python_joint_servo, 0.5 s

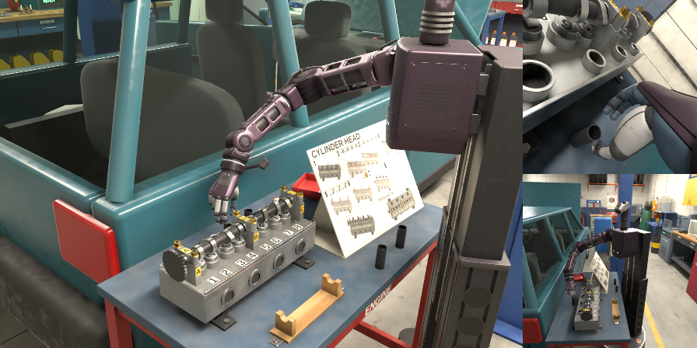R joints 69 28 -104 76 103 -31 -41, 506 -19 890, 0 0 -100, 25 97 0, 38, tips 13 14 104, 20 64 105, 5 65 106, -8 34 55, -18 33 50. Torso joints 789. Base. Camera 214 1143 1559, 16 -90 -41, -98 -18 2
arm.servo_j([1.205, 0.493, -1.807, 1.326, 1.796, -0.545, -0.724])
arm.gripper.move(0.038)
arm.move_thumb(0.013, 0.014, 0.104)
arm.move_index(0.020, 0.064, 0.105)
arm.move_middle(0.005, 0.065, 0.106)
arm.move_ring(-0.008, 0.034, 0.055)
arm.move_little(-0.018, 0.033, 0.050)
torso.move(0.789)
base.move(0.000, 0.000, 0.000)

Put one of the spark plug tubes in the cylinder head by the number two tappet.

arm.servo_j([1.138, 0.450, -1.813, 1.222, 1.837, -0.502, -0.818])
arm.move_index(0.020, 0.065, 0.105)
